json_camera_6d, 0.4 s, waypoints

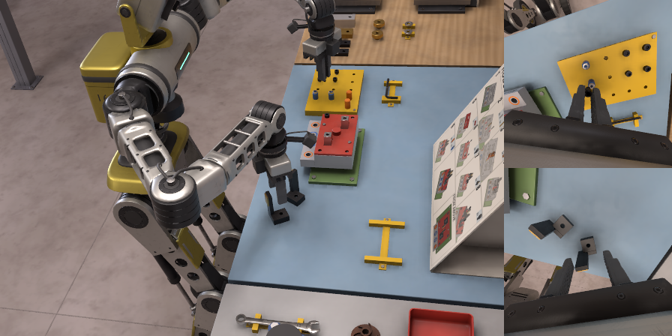R 58 51 1546, 12 75 65, 30 59 -75, 50. L 198 -258 1859, 12 75 65, 66 -55 51, 12. Base. Camera 2017, -12 -75 -65
{"right": {"position": [0.058, 0.051, 1.546], "rotation": [0.945, -0.286, 0.157, 0.303, 0.592, -0.747], "gripper": 0.050}, "left": {"position": [0.198, -0.258, 1.859], "rotation": [-0.743, -0.367, 0.559, 0.658, -0.550, 0.514], "gripper": 0.012}, "base": [0.000, 0.000, 0.000]}

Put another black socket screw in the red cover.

{"right": {"position": [0.058, 0.051, 1.546], "rotation": [0.945, -0.286, 0.157, 0.303, 0.592, -0.747], "gripper": 0.050}, "left": {"position": [0.215, -0.237, 1.799], "rotation": [-0.993, 0.100, 0.070, -0.012, -0.656, 0.754], "gripper": 0.000}, "base": [0.000, 0.000, 0.000]}
